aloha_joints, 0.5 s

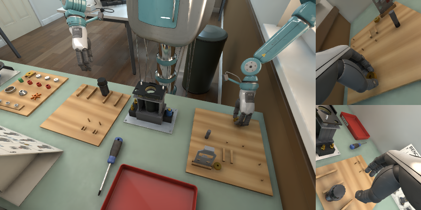R joints 67 51 -89 117 42 -50 43, 434 -144 203, 0 1 -100, 82 58 1, 50, tips 15 14 124, 21 80 126, 4 79 125. L joints -3 78 -60 104 -16 -42 122, 260 477 28, 0 0 -100, -88 -47 0, 18, tips 16 -31 124, 21 -63 125, 4 -64 126. Torso joints 429. Base. Camera 785 376 567, -59 -33 -74, -49 87 1
[-0.048, 1.358, -1.041, 1.817, -0.284, -0.725, 2.131, 0.18, 0.016, -0.031, 0.124, 0.021, -0.063, 0.125, 0.004, -0.064, 0.126, 1.164, 0.896, -1.556, 2.034, 0.730, -0.868, 0.747, 0.52, 0.015, 0.014, 0.124, 0.021, 0.080, 0.126, 0.004, 0.079, 0.125, 0.429, 0.000, 0.000, 0.000]

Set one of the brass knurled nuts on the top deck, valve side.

[-0.050, 1.388, -1.037, 1.854, -0.269, -0.734, 2.128, 0.03, 0.016, -0.035, 0.123, 0.021, -0.062, 0.125, 0.004, -0.061, 0.125, 1.164, 0.897, -1.556, 2.034, 0.730, -0.868, 0.747, 0.53, 0.015, 0.014, 0.124, 0.021, 0.080, 0.125, 0.004, 0.079, 0.125, 0.429, 0.000, 0.000, 0.000]
